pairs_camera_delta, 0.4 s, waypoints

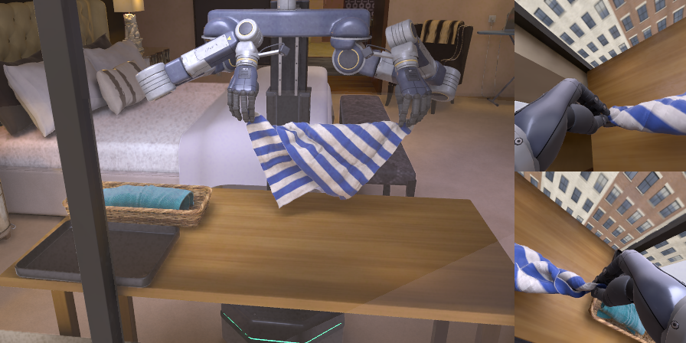R -21 -150 1306, 1 91 41, -14 41 -90, 0, tips 15 36 125, 22 50 125, 6 47 126, -13 47 122, -28 49 110. L 390 -132 1249, 2 91 41, -12 -41 91, 0, tips 14 -40 124, 24 -48 125, 4 -50 126, -13 -47 121, -28 -49 109. Base. Camera 617, -1 -93 -36

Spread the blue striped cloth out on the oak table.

R: position x=+0 y=+3 z=+1 rotation rx=-0.3 ry=+0.4 rz=+0.1 grip=+1 thumb thumb_x=+3 thumb_y=+34 thumb_z=-16 index index_x=-3 index_y=-18 index_z=-8 middle middle_x=-1 middle_y=-9 middle_z=-5 ring ring_x=+0 ring_y=+0 ring_z=+0 little little_x=+0 little_y=+0 little_z=+0 | L: position x=+1 y=+3 z=+1 rotation rx=-0.4 ry=+0.4 rz=+0.1 thumb thumb_x=+4 thumb_y=-29 thumb_z=-14 index index_x=-5 index_y=+15 index_z=-8 middle middle_x=+0 middle_y=+9 middle_z=-5 ring ring_x=+0 ring_y=+0 ring_z=+0 little little_x=+1 little_y=+0 little_z=+0 | base forward=+0 left=+0 turn_left=+0.0
